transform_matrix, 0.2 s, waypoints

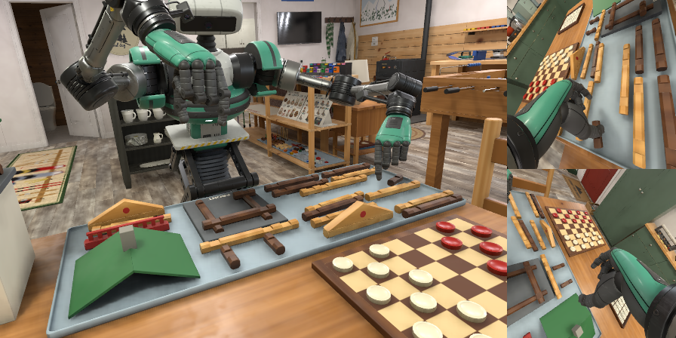R 697 -193 257, 0 0 -100, 82 57 0, 42, tips 15 8 125, 15 86 126, 6 44 74, -10 40 66, -22 39 59. L 618 276 52, -4 0 -100, -57 82 2, 41, tips 15 -8 124, 15 -85 125, 6 -44 74, -10 -40 66, -22 -39 59. Base. Camera 1216 -326 340, -88 36 -32, 40 91 -6
right matrix: -0.572 0.820 0.001 0.697 0.820 0.572 0.001 -0.193 0.001 0.001 -1.000 0.257; gripper: 0.042; thumb: 0.015 0.008 0.125; index: 0.015 0.086 0.126; middle: 0.006 0.044 0.074; ring: -0.010 0.040 0.066; little: -0.022 0.039 0.059
left matrix: -0.820 -0.571 -0.041 0.618 -0.572 0.820 0.000 0.276 0.033 0.024 -0.999 0.052; gripper: 0.041; thumb: 0.015 -0.008 0.124; index: 0.015 -0.085 0.125; middle: 0.006 -0.044 0.074; ring: -0.010 -0.040 0.066; little: -0.022 -0.039 0.059
base: 0.000 0.000 0.000

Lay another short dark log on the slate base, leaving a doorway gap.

right matrix: -0.572 0.820 0.000 0.697 0.820 0.572 0.001 -0.194 0.001 0.001 -1.000 0.256; index: 0.014 0.086 0.126; ring: -0.010 0.040 0.065; little: -0.021 0.039 0.059
left matrix: -0.918 -0.397 -0.012 0.618 -0.397 0.918 0.010 0.306 0.007 0.014 -1.000 0.049; thumb: 0.015 -0.009 0.124; little: -0.021 -0.039 0.059
